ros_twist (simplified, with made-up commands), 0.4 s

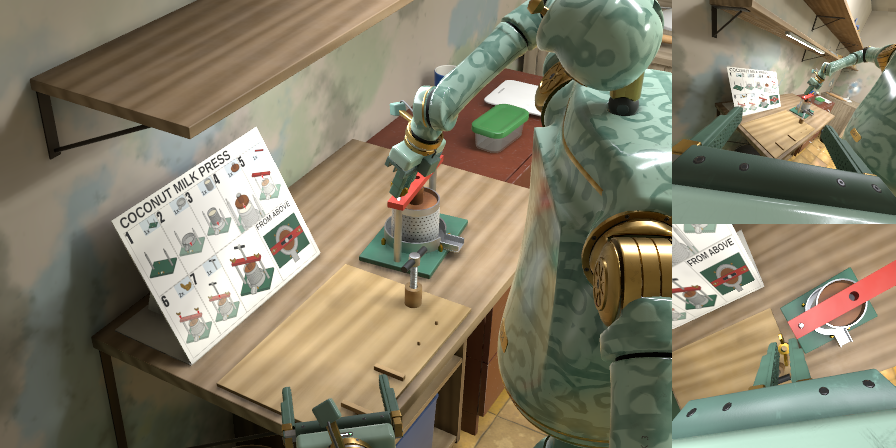R 292 -490 215, 29 -23 -93, -65 -76 -1, 15. L 379 225 343, 16 -98 -7, -99 -16 5, 110. Base. Camera 322 1128 1175, 5 -84 -54, -100 -5 -2

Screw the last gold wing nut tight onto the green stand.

right_twist: {linear: {x: -0.002, y: -0.083, z: -0.007}, angular: {x: -0.01, y: -0.01, z: 0.06}}
right_gripper: {position: 0.000}
left_twist: {linear: {x: 0.000, y: 0.000, z: 0.000}, angular: {x: 0.00, y: 0.00, z: 0.00}}
left_gripper: {position: 0.110}
cmd_vel: {linear: {x: 0.000, y: 0.000}, angular: {z: 0.000}}
